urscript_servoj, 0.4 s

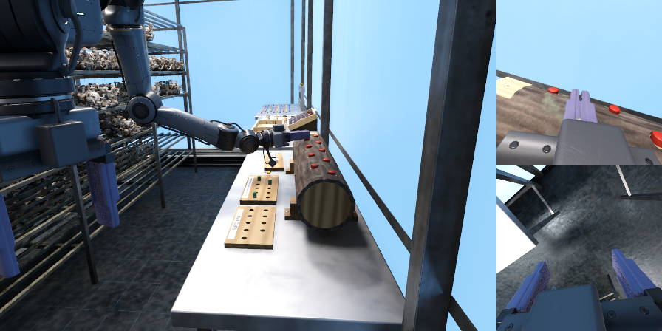R joints 90 41 -110 80 -71 3 130, 547 -304 232, 0 0 -100, 0 -100 0, 94. L joints -7 6 29 76 11 19 12, 463 616 164, 78 62 6, 62 -78 0, 3. Torso joints 639. Base. Camera 860 -460 381, -49 83 -28, 86 50 -4
servoj([1.5680, 0.7110, -1.9119, 1.3997, -1.2322, 0.0552, 2.2695]) # right
rq_move(0) # right
servoj([-0.1287, 0.1006, 0.5123, 1.3335, 0.1860, 0.3278, 0.2062]) # left
rq_move(248) # left
set_torso([0.639])
set_base([0.000, 0.000, 0.0000])

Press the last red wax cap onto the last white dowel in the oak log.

servoj([1.5713, 0.7150, -1.9120, 1.4035, -1.2357, 0.0554, 2.2688]) # right
servoj([-0.1167, 0.0996, 0.5100, 1.2802, 0.1855, 0.3472, 0.2072]) # left
rq_move(238) # left
set_torso([0.638])
set_base([0.000, 0.000, -0.0002])
